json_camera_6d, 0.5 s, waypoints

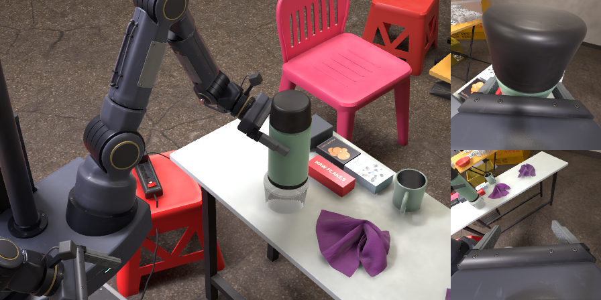R -190 247 1311, 77 29 56, 20 73 -65, 110. L 157 -31 1788, 84 54 -2, -40 60 -69, 97. Camera 1979, -1 -76 -65
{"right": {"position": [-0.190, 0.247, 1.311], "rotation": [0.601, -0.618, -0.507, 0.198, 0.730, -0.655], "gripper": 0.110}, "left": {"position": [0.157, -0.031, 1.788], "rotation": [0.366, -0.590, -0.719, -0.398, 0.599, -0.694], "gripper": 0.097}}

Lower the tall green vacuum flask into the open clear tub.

{"right": {"position": [-0.190, 0.247, 1.311], "rotation": [0.600, -0.618, -0.507, 0.198, 0.730, -0.654], "gripper": 0.110}, "left": {"position": [0.154, -0.014, 1.803], "rotation": [0.363, -0.592, -0.719, -0.398, 0.599, -0.695], "gripper": 0.086}}
